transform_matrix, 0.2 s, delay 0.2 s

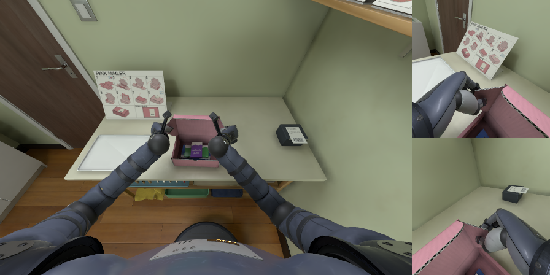R 570 -80 940, 68 28 -67, 38 -93 -1, 0, tips 14 38 123, 19 50 124, 4 51 125, -12 52 121, -28 50 109. L 584 179 942, 65 -36 -67, -48 -87 0, 0, tips 15 -38 123, 21 -49 125, 5 -52 124, -12 -56 121, -28 -49 109. Base. Head 0 52. Camera 126 0 1449, 62 0 -79, 0 -100 0
right matrix: 0.626 0.379 0.682 0.570 0.252 -0.926 0.283 -0.080 0.738 -0.005 -0.675 0.940; gripper: 0.000; thumb: 0.014 0.038 0.123; index: 0.019 0.050 0.124; middle: 0.004 0.051 0.125; ring: -0.012 0.052 0.121; little: -0.028 0.050 0.109
left matrix: 0.589 -0.484 0.647 0.584 -0.329 -0.875 -0.356 0.179 0.739 -0.003 -0.674 0.942; gripper: 0.000; thumb: 0.015 -0.038 0.123; index: 0.021 -0.049 0.125; middle: 0.005 -0.052 0.124; ring: -0.012 -0.056 0.121; little: -0.028 -0.049 0.109
base: 0.000 0.000 0.000
head: -0.001 0.907

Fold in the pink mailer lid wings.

right matrix: 0.659 0.251 0.709 0.560 0.168 -0.968 0.187 -0.063 0.733 -0.005 -0.680 0.941; thumb: 0.014 0.036 0.123; index: 0.019 0.051 0.124; middle: 0.003 0.053 0.125; ring: -0.012 0.054 0.122; little: -0.028 0.053 0.109
left matrix: 0.632 -0.361 0.686 0.572 -0.246 -0.933 -0.264 0.163 0.735 -0.002 -0.678 0.943; gripper: 0.001; thumb: 0.015 -0.036 0.123; index: 0.021 -0.051 0.126; middle: 0.005 -0.055 0.124; ring: -0.012 -0.059 0.121; little: -0.028 -0.052 0.109
head: -0.003 0.907
